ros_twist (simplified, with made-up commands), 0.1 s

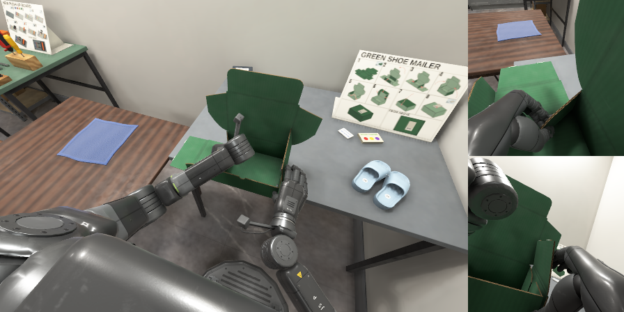R 408 -8 101, 78 17 -60, 62 -19 76, 85, tips 15 -4 124, 21 95 126, 4 96 125, -12 97 122, -28 97 106. L 503 214 37, 54 -13 -83, 11 -97 22, 0, tips 17 -43 123, 19 -56 124, 4 -55 125, -12 -46 119, -28 -53 109. Base. Head 20 51. Camera 67 26 625, 58 22 -79, 35 -94 -1

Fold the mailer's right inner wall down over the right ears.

right_twist: {linear: {x: 0.007, y: 0.020, z: -0.001}, angular: {x: -0.20, y: 0.01, z: 0.64}}
right_gripper: {position: 0.084}
right_thumb: {thumb_x: 0.002, thumb_y: 0.006, thumb_z: 0.009}
right_index: {index_x: -0.001, index_y: 0.011, index_z: -0.001}
right_middle: {middle_x: 0.000, middle_y: 0.000, middle_z: 0.000}
right_ring: {ring_x: 0.000, ring_y: 0.000, ring_z: 0.000}
right_little: {little_x: 0.000, little_y: 0.000, little_z: 0.000}
left_twist: {linear: {x: 0.000, y: 0.000, z: 0.000}, angular: {x: 0.00, y: 0.00, z: 0.00}}
left_gripper: {position: 0.000}
left_thumb: {thumb_x: 0.000, thumb_y: 0.000, thumb_z: 0.000}
left_index: {index_x: 0.000, index_y: 0.000, index_z: 0.000}
left_middle: {middle_x: 0.000, middle_y: 0.000, middle_z: 0.000}
left_ring: {ring_x: 0.000, ring_y: 0.000, ring_z: 0.000}
left_little: {little_x: 0.000, little_y: 0.000, little_z: 0.000}
cmd_vel: {linear: {x: 0.000, y: 0.000}, angular: {z: 0.00}}
head: {pan: 0.00, tilt: 0.00}
